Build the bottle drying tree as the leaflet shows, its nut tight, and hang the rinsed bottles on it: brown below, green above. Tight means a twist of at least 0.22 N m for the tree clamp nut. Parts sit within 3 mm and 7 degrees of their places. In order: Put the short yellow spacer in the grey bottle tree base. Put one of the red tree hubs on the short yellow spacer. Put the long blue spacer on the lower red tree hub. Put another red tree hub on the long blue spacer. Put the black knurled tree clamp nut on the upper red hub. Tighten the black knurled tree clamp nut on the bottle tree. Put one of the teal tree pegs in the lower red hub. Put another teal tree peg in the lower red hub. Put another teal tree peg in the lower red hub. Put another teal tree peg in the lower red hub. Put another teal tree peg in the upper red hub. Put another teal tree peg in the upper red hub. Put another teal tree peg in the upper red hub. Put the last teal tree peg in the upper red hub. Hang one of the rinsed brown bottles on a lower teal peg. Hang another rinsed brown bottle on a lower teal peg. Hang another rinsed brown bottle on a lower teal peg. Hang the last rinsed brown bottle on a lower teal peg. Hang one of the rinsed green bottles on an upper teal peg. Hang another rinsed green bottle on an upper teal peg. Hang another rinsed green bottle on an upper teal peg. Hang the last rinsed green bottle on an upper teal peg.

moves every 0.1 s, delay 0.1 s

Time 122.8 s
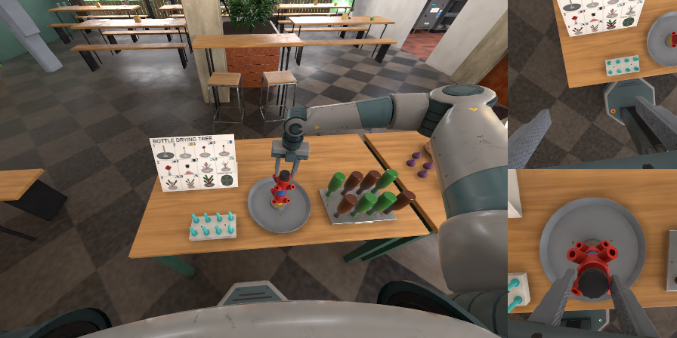C551 R533643357500600500600500498054e611552331 L405527321500600500600500507128e371471243

R500499499499426500500e498497502
R501499499499425500500
R501499499500425501500e497496501
R501499499500426501500
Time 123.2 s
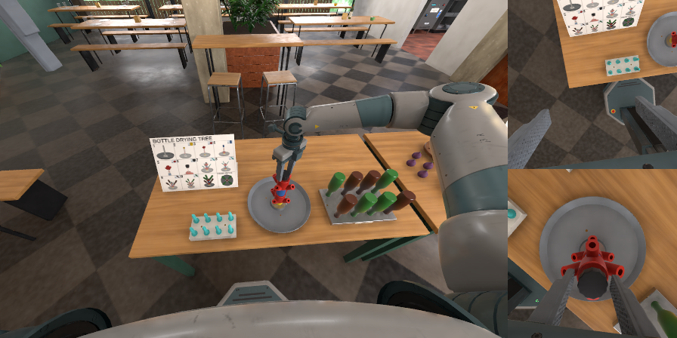C551 R533643357500600500570500572054e610552331 L405527321500600500600500506128e371471243

R501499499500426501500
R501499498500426500500e498496501
R501499498500426500500
R500499498500426500500
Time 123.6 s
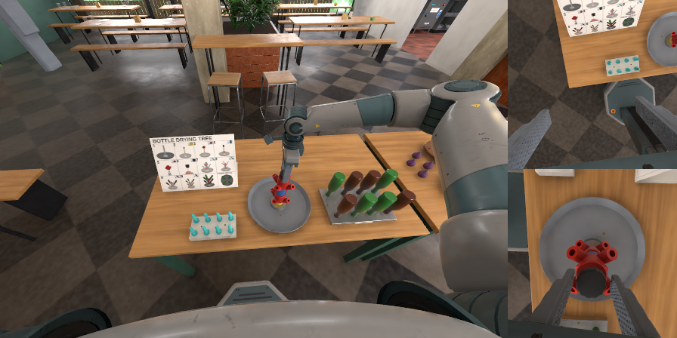C551 R533643357500600500495500600054e611550331 L405527321500600500600500507128e371471243

R500499499499426500500
R500499499499425500500e496498502
R501499500500425500500
R501499500500425500500e496495502
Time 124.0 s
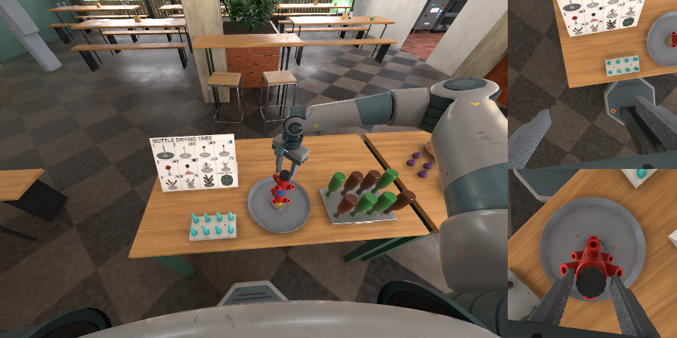C551 R533643357500600499423501564054e610549331 L405526321500600500600500507128e371471243

R501499499500426500500
R501499499500426500500
R501500499500426500500
R501500499500426500500e498497501
